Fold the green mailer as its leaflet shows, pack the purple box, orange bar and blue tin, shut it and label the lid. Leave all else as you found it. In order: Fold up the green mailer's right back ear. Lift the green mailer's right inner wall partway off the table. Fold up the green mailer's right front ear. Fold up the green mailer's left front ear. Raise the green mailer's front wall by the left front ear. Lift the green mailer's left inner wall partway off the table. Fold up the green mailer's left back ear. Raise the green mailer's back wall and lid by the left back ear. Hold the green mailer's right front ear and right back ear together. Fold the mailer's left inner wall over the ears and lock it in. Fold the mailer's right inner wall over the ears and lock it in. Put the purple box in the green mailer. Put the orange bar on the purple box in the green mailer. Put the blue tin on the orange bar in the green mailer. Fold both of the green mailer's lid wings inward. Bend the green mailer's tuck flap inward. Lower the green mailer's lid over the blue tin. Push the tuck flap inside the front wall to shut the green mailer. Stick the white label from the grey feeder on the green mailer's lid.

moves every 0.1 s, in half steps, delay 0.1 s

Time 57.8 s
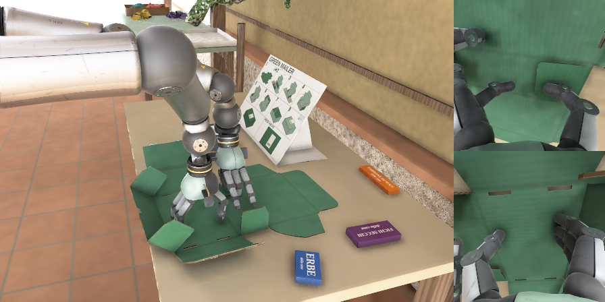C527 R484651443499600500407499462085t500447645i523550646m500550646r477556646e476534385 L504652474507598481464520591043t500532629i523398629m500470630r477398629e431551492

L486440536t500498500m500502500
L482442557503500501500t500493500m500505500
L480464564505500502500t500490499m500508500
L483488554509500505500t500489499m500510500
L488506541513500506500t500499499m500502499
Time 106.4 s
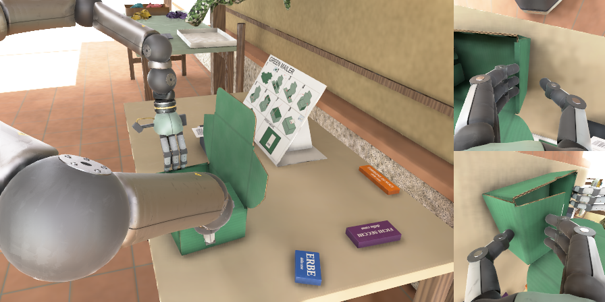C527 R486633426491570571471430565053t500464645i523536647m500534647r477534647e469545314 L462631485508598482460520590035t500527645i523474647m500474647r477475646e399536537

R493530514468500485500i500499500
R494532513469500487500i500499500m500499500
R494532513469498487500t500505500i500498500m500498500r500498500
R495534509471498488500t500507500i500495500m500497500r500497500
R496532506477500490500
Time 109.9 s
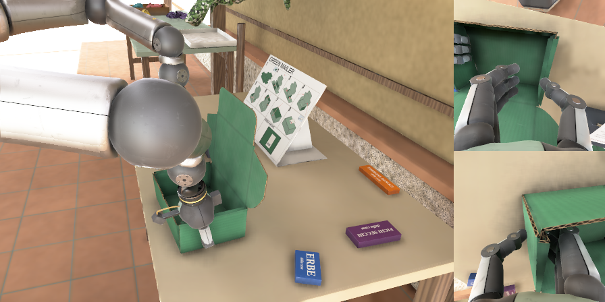C527 R487648424512596524460482590004t500489643i523510644m500510645r477511645e479540343 L473624472507599489460513591035t500527645i523475647m500475647r477473647e414532524

Ri500493497m500492497 L563496415508500499500e567484393
L558502414499500498500e552492404
Rt500516493i500491497m500491497r500489496 L555508411488500498500e538510422
L549514412482502498500
Ri500491496 L545514418481502497500
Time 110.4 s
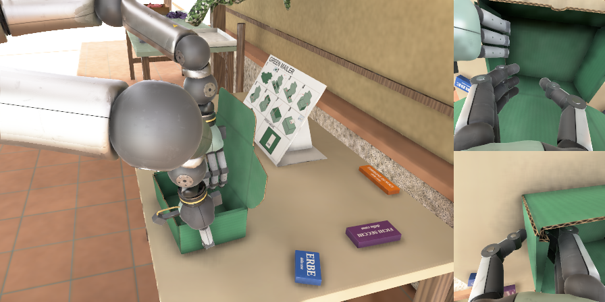C527 R487648424512596524460482590004t500489643i523510645m500510646r477510645e479540343 L491624448507599490459512591034t500527645i523475647m500475647r477474647e430530498

L526510447486500497500
Rt500518491i500490495m500489496r500488495 L508502482
Rt500521489i500488494m500488495r500486494
Rt500517492i500490495m500491496r500489495
Rt500515493i500491496
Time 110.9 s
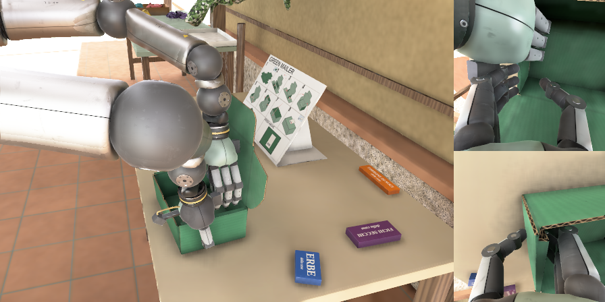C527 R487648424512596524460482590003t500489643i523510645m500510646r477510646e479540343 L498626436508598481460521589034t500527645i523475647m500475647r477474647e433534490

Rm500492497r500490496
L494500502
L493498505
Rt500518491i500489495m500490496r500488495
Rt500521489i500487494m500488495r500486494
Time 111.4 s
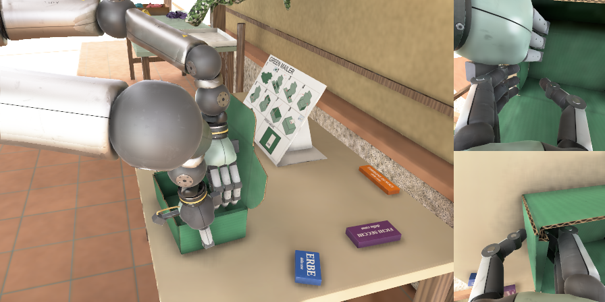C527 R487648424512596524460482590004t500488643i523510645m500510646r477510646e479540343 L497626436508598481460521589034t500527645i523475647m500475647r477474647e433534490

hold
Rm500489495
Rt500516493i500490495m500492497r500489496 L498506501500502500500
Rt500518491i500489494m500491496r500488495 L501520502500504500500
Rt500515493i500490495m500492497r500490496 L500530504500506500500
L499528507
Rt500518491i500488494m500491496r500488494 L496522506
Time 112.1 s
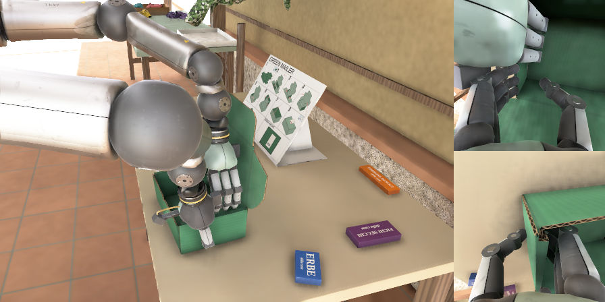C527 R487648424512596524460482590004t500488643i523510644m500510646r477510646e479540343 L498631437507598481463520590034t500527645i523475647m500475647r477475646e433537489

L492524507
Rt500517492i500489494r500489495 L494526507i500499500m500499500
Rt500519490i500487494m500491496r500488495 L494522507
Rt500522488i500486493m500489496r500487494 L494518507i500498500m500498500
Rt500524487i500485492 L495512504r500498500
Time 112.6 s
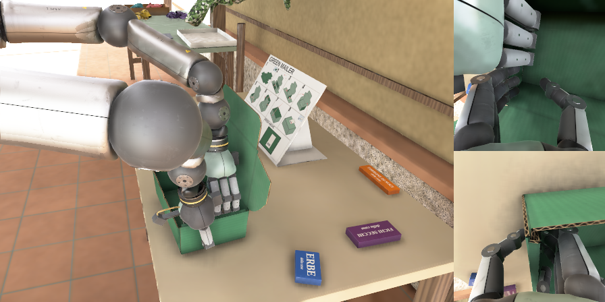C527 R488648423512596524460482590003t500488644i523509644m500509645r477509645e479540342 L497637439508598481463521590034t500527645i523475647m500475646r477475646e433540491

Rr500487494
hold
Lm500499501r500498501
L497492499
L496478501m500499501
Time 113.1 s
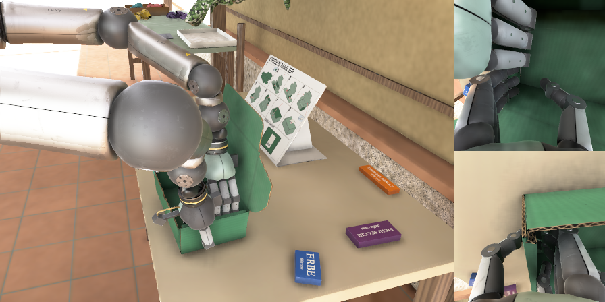C527 R488648423512596524461482590003t500488644i523509644m500509646r477509645e479540342 L497638439508598481463521590035t500527645i523474646m500474647r477474647e433541491

L496464501
Rt500522488 L495460504
Rt500516493i500488494m500492497r500490496 L499462496i500501500m500500499r500500499
Rt500515493i500489494m500493497 L504470483m500501499
Rt500516493i500488494 L506482478
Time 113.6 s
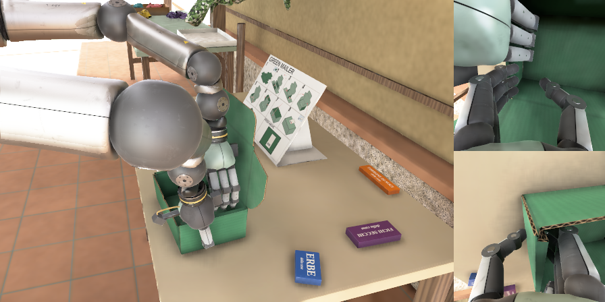C527 R487648424512596524460483590003t500488643i523509644m500510646r477510645e479540343 L497630439508598481463521590035t500527645i523474646m500474647r477473647e432536492

Rm500492497 L503490486r500501500
Rt500515493i500488494m500493497
Rt500518492i500487493m500491497r500488495
Rt500520490i500485492m500490496r500487494
Rt500523488i500484491m500488495r500485493 L498502501
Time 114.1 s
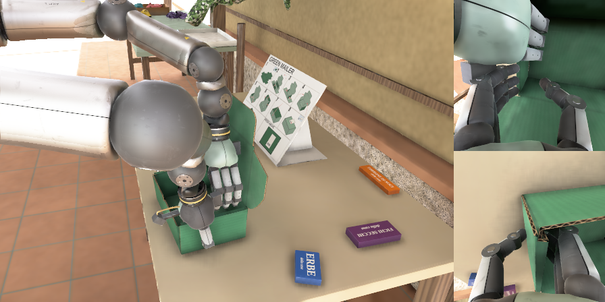C527 R487648424512596524460482590004t500488644i523509644m500510646r477510646e479540343 L498628436507598481463520590035t500527645i523475646m500475646r477475646e433535489

Ri500483491 L498510501
Rt500520490i500485492m500490496r500487494 L496516501
Rt500516493i500487493m500492497r500488495 L497518503
Rt500519491i500485492m500490496r500487494 L497518503
Rt500522488i500484491m500488495r500485493 L496516506
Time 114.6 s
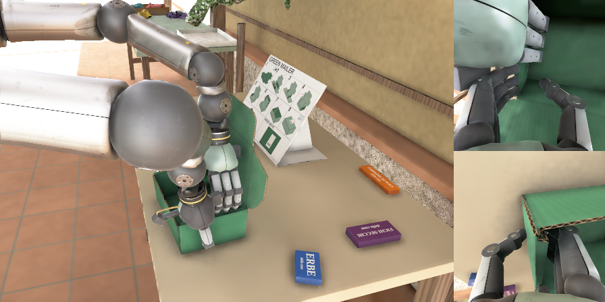C527 R487648424512596524460482590003t500488644i523509644m500510646r477510646e479540343 L498631436507598481463521590035t500527645i523475646m500475646r477475646e433537489

Rt500518492i500486493m500491497r500488495 L493522509
Rt500517492m500492497 L492530512m500500501r500500501
Rt500519491i500485492m500490496r500487495 L493536514
Rt500522489i500483491m500488495r500485493 L491544514i500501501
Rt500523488r500484493 L491548514
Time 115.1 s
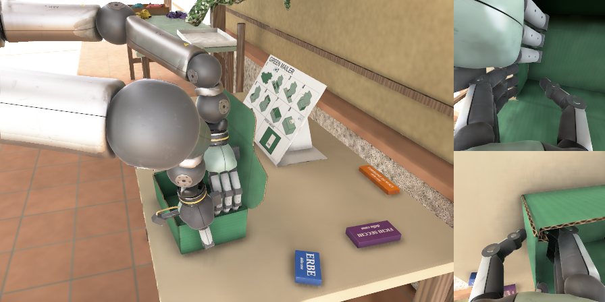C527 R487648424512596524460483590004t500488644i523509644m500510646r477510646e479540343 L498632437510597478464524590036t500527645i523473646m500473646r477473646e432539492

Ri500482490 L491546514
Li500504501m500503501
Lm500504501r500504502
Li500505501m500505501
Rt500514494i500489495m500492497r500490496 L492546512i500506501r500505502
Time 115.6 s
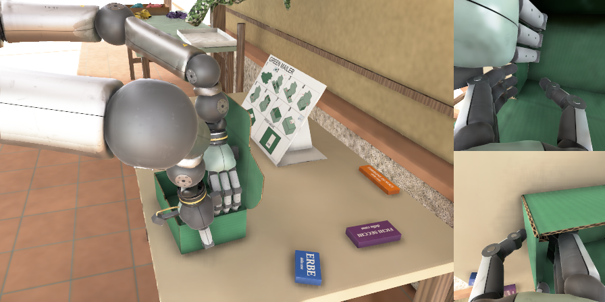C527 R487648424512596524460483590003t500489643i523509644m500510646r477510646e479540343 L498632437510597476464526590038t500527645i523471646m500472646r477472646e432539493

Rt500502499i500498499m500499499r500498499 L492550512m500506501
Rt500499500i500501500m500501500r500501500 L492552512i500507501m500506501r500505502
R503502501500500500500 L503502501500500500500t500502500i500505501m500505501r500504502
R503502501t500499500i500501500m500501500r500501500 Li500505501
L501502497t500501500i500502500m500501500r500502500
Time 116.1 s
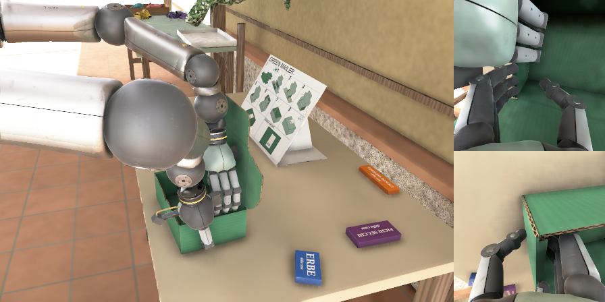C527 R488649424512596524460483590007t500487644i523511645m500512647r477512647e479541343 L499632438512596473465529589034t500528645i523475647m500476647r477475648e431540495

Rt500496500i500504500m500504500r500504500 Li500498499m500498499r500498500
Rt500491500i500509501m500509500r500509500 Li500497499m500497499
Rt500486501i500513502m500512500r500512500 Lr500497499
Rt500490501m500510500r500510500 Li500498500m500498500r500497500
hold
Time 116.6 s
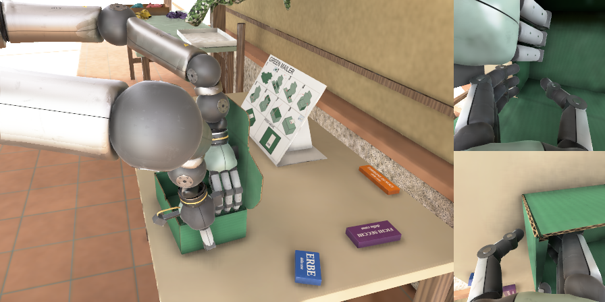C527 R488648424512596524460483590026t500477644i523521646m500521647r477521647e479540343 L499632437511596475464527589037t500528645i523474646m500474646r477474646e432540494

Rm500503500
L496498500t500499500i500500501m500501500r500500501
Rt500499500 L492484497509498505500t500498500i500501500r500501500
L489468494514498509500t500494499i500503500m500503500r500503500
L491470495511498506500t500499500i500501500m500501500r500501500
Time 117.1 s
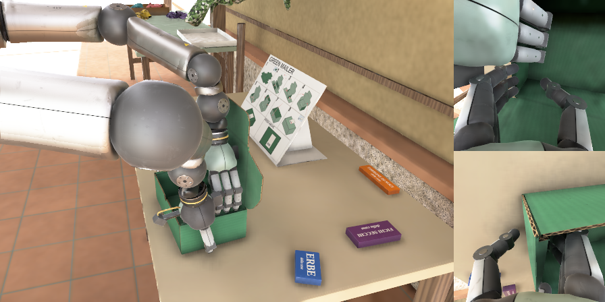C527 R488648424512596524460483590034t500474645i523525647m500525647r477525647e479540343 L498630437509597479463522590035t500528645i523474647m500474646r477474647e433536490

hold
Lm500499500
L497498503
hold
hold
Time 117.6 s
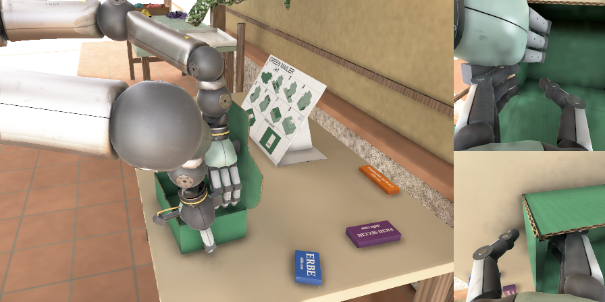C527 R488648424512596524460483590034t500473645i523525647m500525647r477525647e479540343 L497627437507598482462519590034t500526645i523475647m500475646r477475647e433535489

hold
hold
R496498500
L498498501
hold
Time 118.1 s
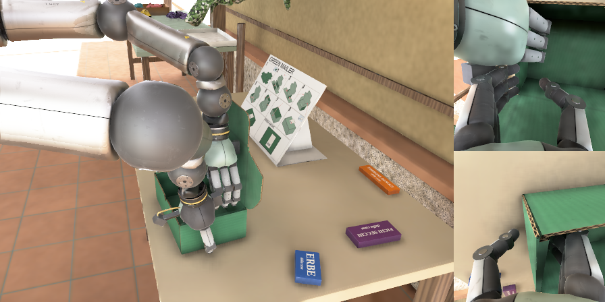C527 R488648424512596524460483590034t500473645i523525647m500525647r477525647e479540343 L497627437507598482462519591034t500526645i523475647m500475646r477475647e433535489

hold
hold
L480478519502500499500t500504500i500497500m500497500r500497500
R498492501 L462460539506500500500t500507500i500493500m500494500r500493500
R496462501498500505500 L446464560511500500500t500510500i500490500m500491500r500490500
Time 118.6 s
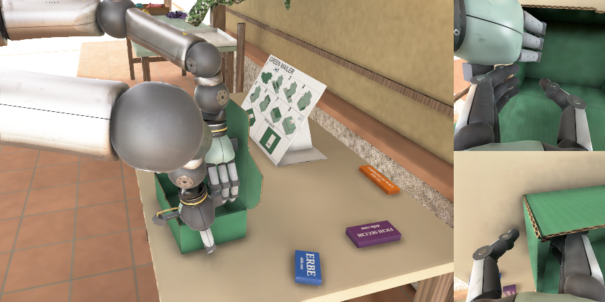C527 R488648423512596524460483590034t500473645i523525647m500525647r477525647e479540342 L494623440507599485462517591039t500529645i523472647m500472646r477472647e431532494

R496430501494502511500 L435480569513500499500t500511500i500489500m500489500r500489500e472474565
R498414501489502511500 L433486574513500499500t500512500i500488500m500488500r500488500e468472565
R501410497488500507500 L433488574513500501500t500510500e468460554
R509414486484498504500 L433488574513500501500m500494500e464458551
R518426469484498502500 L432488572513500499500
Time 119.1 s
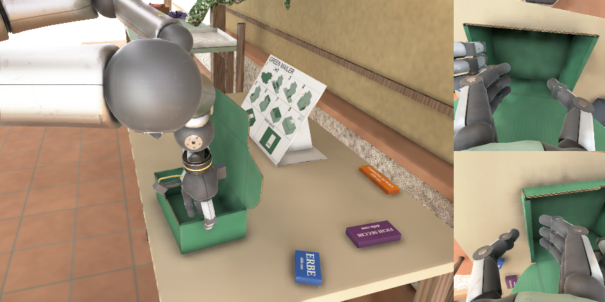C527 R489626422505599515462488592034t500473645i523525647m500525647r477525647e479526344 L477619461508600497462506592067t500543645i523458647m500458647r477458647e422523512

R532458446488500503500 L429494569510500503500e461474548
R547484429494500502500 L426498564506500504500e458468545
R552498419494500502500 L422504557503500507500e455484548
R551500417494500502500 L417510550499500509500e449502555
R554500418494500502500 L413514552497500510500e446510554
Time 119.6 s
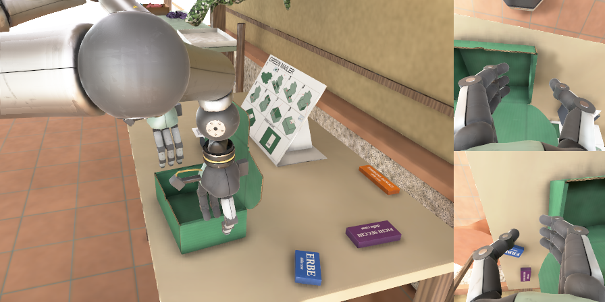C527 R501621403503600508462494592034t500473645i523525647m500525647r477525647e476522333 L456619478504600501462500593069t500544645i523458647m500457647r477458647e409517527

R552498419 L419514550497500510500e446510549
R552498419496500500500 L449508529e468506528
R551500417494500500500 L481502507499500503500e490502508
R553500417494500502500
R552498419494500502500
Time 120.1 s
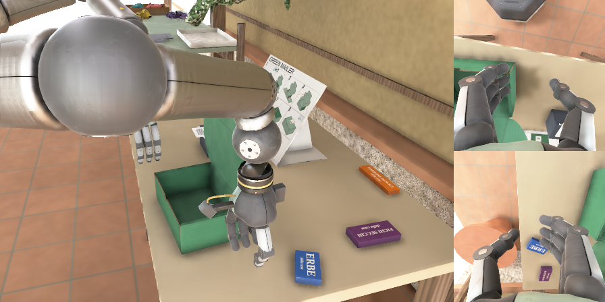C527 R515621381501600503462497592034t500473645i523525647m500525647r477525647e473522324 L445621484500600500462500593069t500544645i523458647m500457647r477458647e401519534

R554498418494500500500e499498496
R547496428494500500500e501498502
R527496455e501498504
hold
R497498499
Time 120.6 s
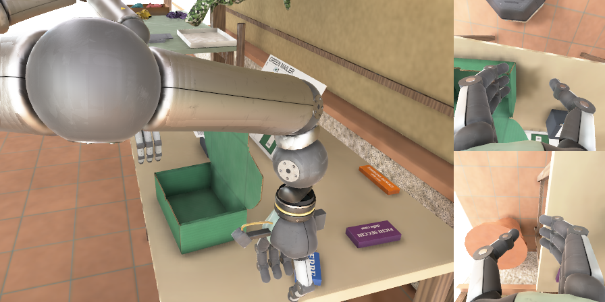C527 R525621365500600500462500592034t500473645i523525647m500525647r477525647e472521322 L445621484500600500462500593069t500544645i523458647m500457647r477458647e401518534

hold
hold
B504502501
B511506504
B520510507
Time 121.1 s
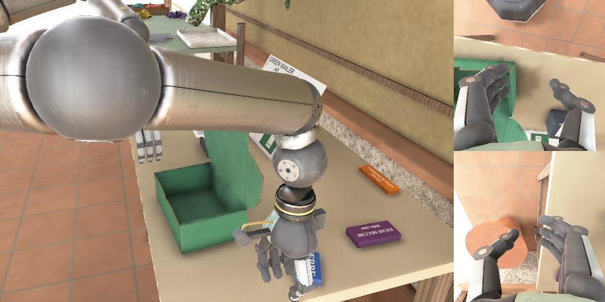C527 R526621366500600500461500592034t500473645i523525647m500525647r477525647e473521322 L445621485500600500462500592069t500544645i523458647m500457647r477458647e401518535

B527514510
B534518512
B540521514
B545523516
B548525517
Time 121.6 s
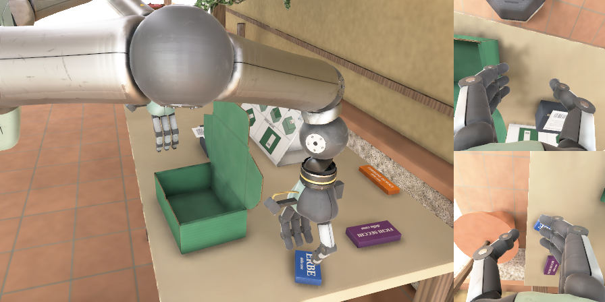C527 R540621390500600500457500590034t500473645i523525647m500525647r477525647e487521341 L455622505500600500458500591069t500544645i523458647m500457647r477458647e408519550

L498498501 B550527518
B551528518
B551528519
B550527518
B548525517
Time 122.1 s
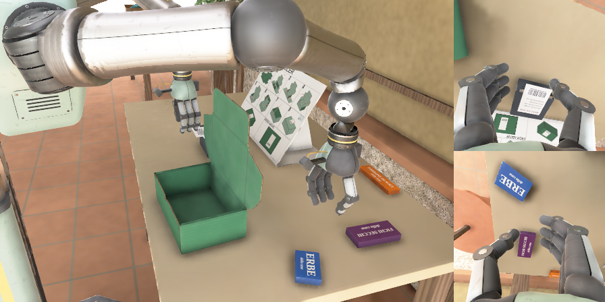C527 R563621432500600499450500587034t500473645i523525647m500525647r477525647e516521382 L469622540500600500451500587069t500544645i523458647m500457647r477458647e419518583

B544523516
B540521515
B534518512
B528515510
B519510507
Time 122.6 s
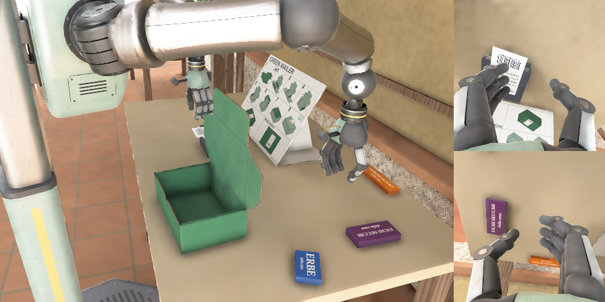C527 R576621460500600499446501584034t500473645i523525647m500525647r477525647e531521407 L476622563500600500447500585069t500544645i523458647m500457647r477458647e424518604

B511506504
hold
hold
hold
hold
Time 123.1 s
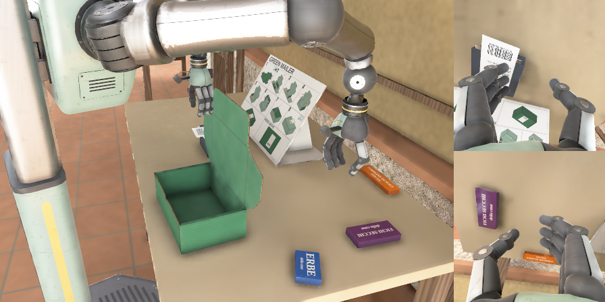C527 R577621463500600500446500584034t500473645i523525647m500525647r477525647e533521411 L477621566500600500446500584069t500544645i523458647m500457647r477458647e425518607

hold
hold
hold
hold
hold
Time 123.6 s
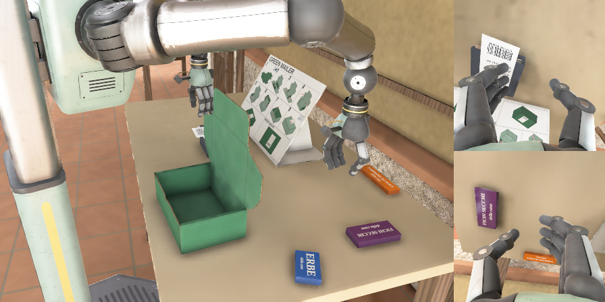C527 R577621464500600500445500584034t500473645i523525647m500525647r477525647e533521412 L477621566500600500446500584069t500544645i523458647m500457647r477458647e425518607

hold
R504504488500504500500t500498500i500502500m500502500r500502500
R512510476500506500500t500494500i500506500m500506500r500505500
R514512471500508500500t500491500i500509500m500509500r500509500
R514510471500508500500t500489500i500511500m500511500r500511500
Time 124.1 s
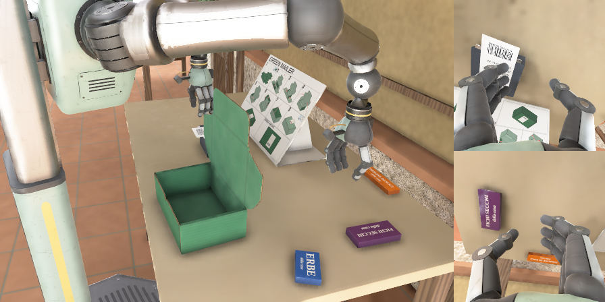C527 R580623460500600500449500586043t500469645i523530647m500530647r477530647e533523410 L477621566500600500446500584069t500544645i523458647m500457647r477458647e425518607

R514510471500508500500t500488500i500511500m500511500r500512500
R514510471499508498500t500488500i500512500m500512500r500512500
R514510471499508498500t500488500i500512500m500511500r500511500
R514510471500508500500t500491500i500508500r500508500
R514510471500508500500
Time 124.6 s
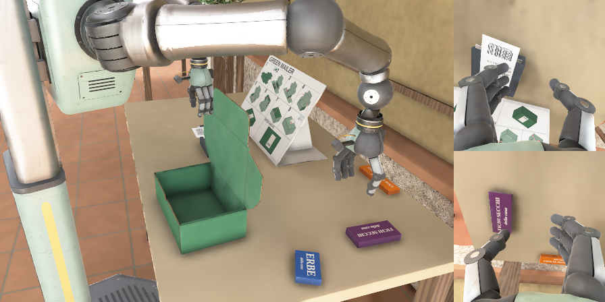C527 R584627452500600499456500590075t500453645i523546647m500546647r477546647e533525407 L477621566500600500446500584069t500544645i523458647m500457647r477458647e425518607

R514510471501508497500
R512510471501508497500
R512510471500508500500
R513510473500508500500
R515510473500508500500m500501500
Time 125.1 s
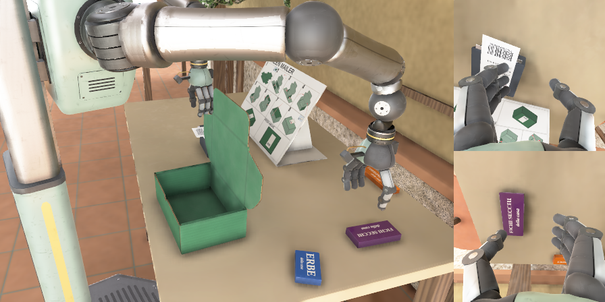C527 R588630444500600500462500592078t500451645i523547647m500547647r477548647e532527405 L477621566500600500446500584069t500544645i523458647m500457647r477458647e425518607

R514510471500508500500
R512510471500508500500
R512510471499508498500
R513508473499508498500
R506504483
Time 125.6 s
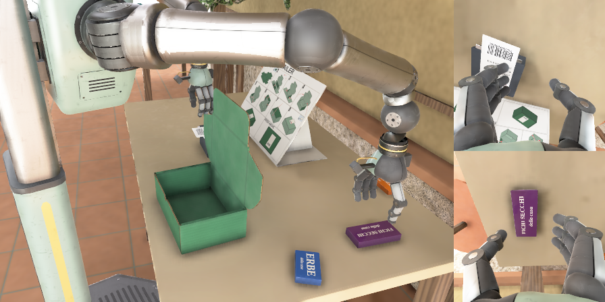C527 R593633437500600500469500595079t500451645i523547647m500548647r477548647e532530405 L477621566500600500446500584069t500544645i523458647m500457647r477458647e425518607

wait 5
R496496501
hold
hold
hold
R490530497500504500500
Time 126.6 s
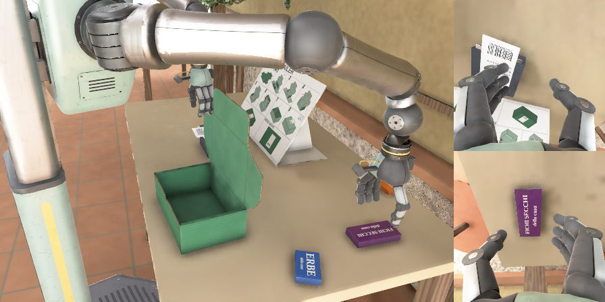C527 R594634435500600500470500595079t500451645i523547647m500548647r477548647e532531405 L477621566500600500446500584069t500544645i523458647m500457647r477458647e425518607

R486562493500508500500
R489570494500506500500
R495556498t500502500i500499500m500499500r500499500
R496544500t500505500i500496500m500496500r500496500
R496530501
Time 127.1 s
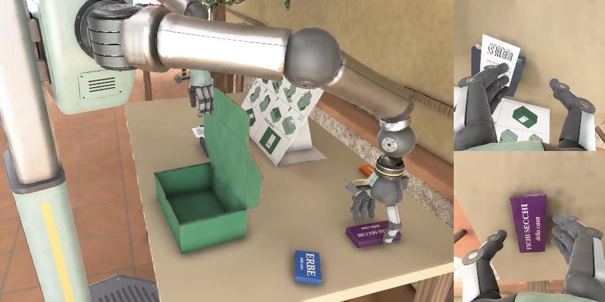C527 R592647434500600500474500597079t500451645i523547647m500548647r477548647e533538406 L477621566500600500446500584069t500544645i523458647m500457647r477458647e425518607

R496514501t500500499i500500499m500500499r500500499
Rt500503500i500499500m500499500r500499500
Rt500507500i500497500m500497500r500497500
R497502499t500509500i500495500m500495500r500495500
Rt500509499i500494500m500494500r500494500
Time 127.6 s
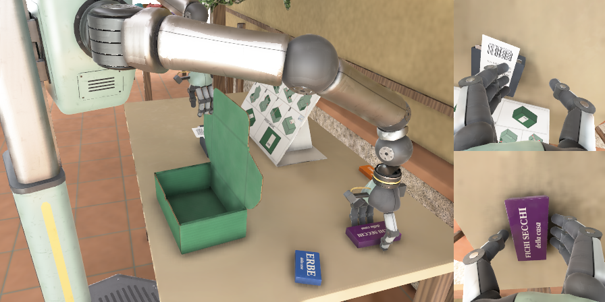C527 R592651435500600501474499597071t500456645i523544646m500544646r477544646e533540408 L477621566500600500446500584069t500544645i523458647m500457647r477458647e425518607

Rt500508499i500493500m500493500r500493500
Rt500507499i500493500m500493500r500493500
Rt500507499i500492500m500493500r500493500
Rt500506500i500493500m500493500r500493500
Rt500506500i500493500m500493500r500493500
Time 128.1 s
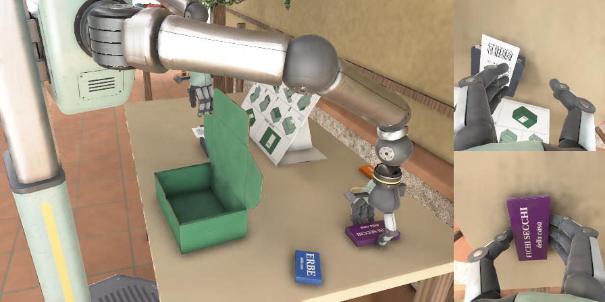C527 R592651435500600501474499597054t500465645i523537647m500537647r477537647e533540408 L477621566500600500446500584069t500544645i523458647m500457647r477458647e425518607

Rt500507500
Rt500508499i500493500
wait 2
R497470497
R496436500
R487422522
R474426543
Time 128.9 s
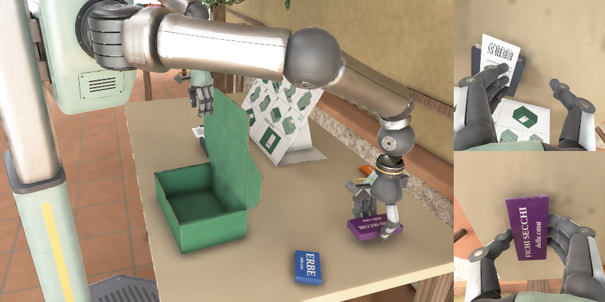C527 R592643435500600500474500597053t500465645i523536647m500536647r477536647e533537405 L477621566500600500446500584069t500544645i523458647m500457647r477458647e425518607

R466436561
R464448571
R462452578
R461452576e507474527
R461452574
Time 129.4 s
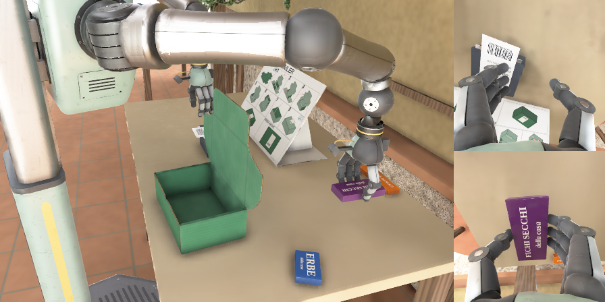C527 R583628453500600500474500597053t500465645i523536647m500536647r477536647e532530405 L477621566500600500446500584069t500544645i523458647m500457647r477458647e425518607

R464454571
R477472544
R490490513
hold
hold
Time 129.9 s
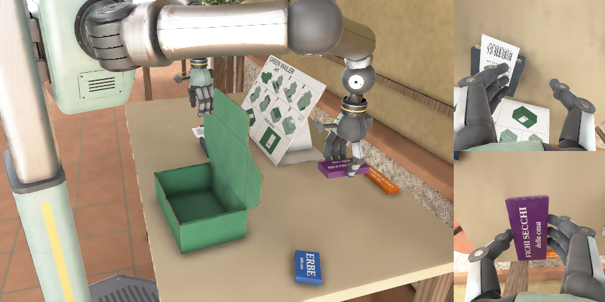C527 R577621465500600500474500597053t500465645i523536647m500536647r477536647e534525410 L477621566500600500446500584069t500544645i523458647m500457647r477458647e425518607

hold
R498496501
B499503500
B496511500
B491523500
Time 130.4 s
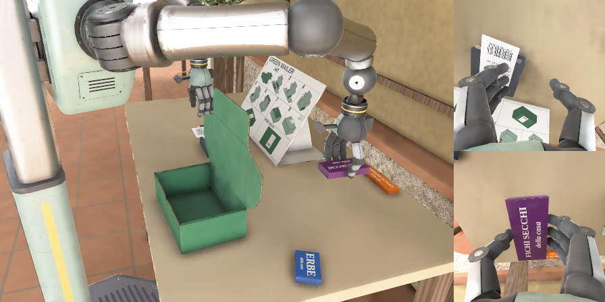C527 R576622465500600500474500597053t500465645i523536647m500536647r477536647e532525411 L476621567500600500446500584069t500544645i523458647m500457647r477458647e423518608

B487534500
B483544499
B480552499
B478557499
B478558500
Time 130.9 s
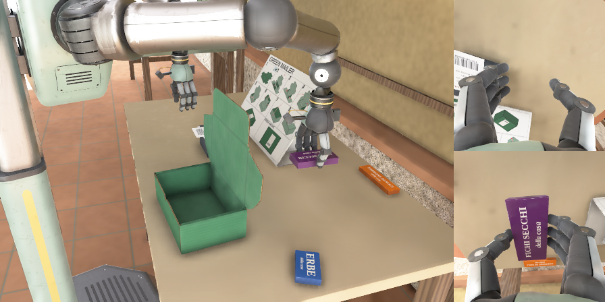C527 R554621481500600500474500597053t500465645i523536647m500536647r477536647e511525427 L454621583500600500446500584069t500544645i523458647m500457647r477458647e402518624

B479557500
B479556500
B481550499
B483543499
B487533500
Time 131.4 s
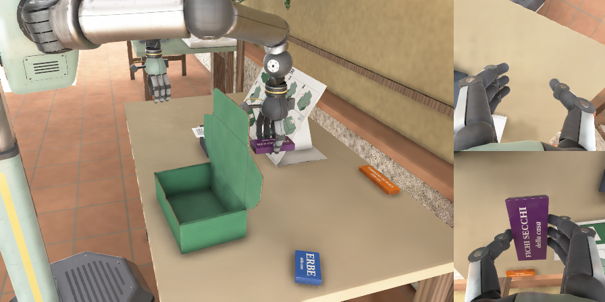C527 R529621499500600500474500597053t500465645i523536647m500536647r477536647e486525445 L430621602500600500446500584069t500544645i523458647m500457647r477458647e378518643

B492522500
B496511500
hold
hold
hold
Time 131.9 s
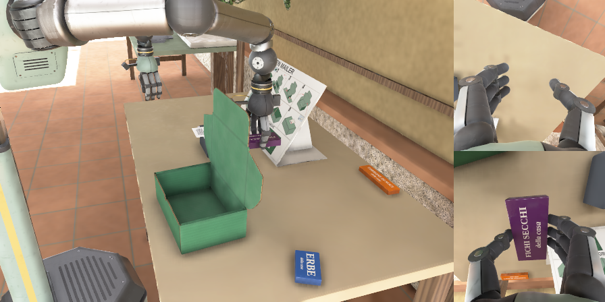C527 R525621503500600500474500597053t500465645i523536647m500536647r477536647e481525449 L425622605500600500446500584069t500544645i523458647m500457647r477458647e373519646

R494494500
hold
hold
hold
hold
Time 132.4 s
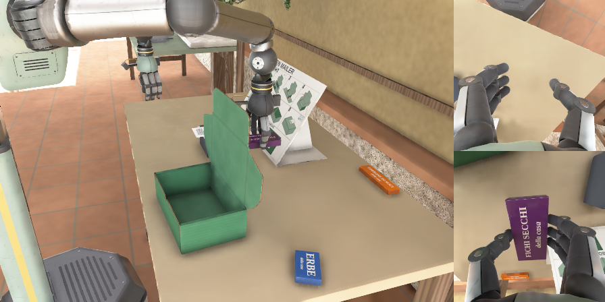C527 R524621503500600500474500597053t500465645i523536647m500536647r477536647e481525449 L425621605500600500446500584069t500544645i523458647m500457647r477458647e373518646

hold
R516498465500484500500
R534500435500470500500
R543500418500464500500
R542500421500464500500
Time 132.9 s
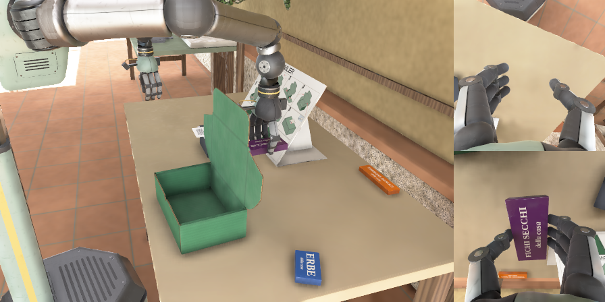C527 R531622491500600500457500590053t500465645i523536647m500536647r477536647e479525445 L425621605500600500446500584069t500544645i523458647m500457647r477458647e373518646

R541502424500464500500
R541500424499462498500
R541500424499464498500e501498502
R540500422500464500500e502500506
R532500425499464498500
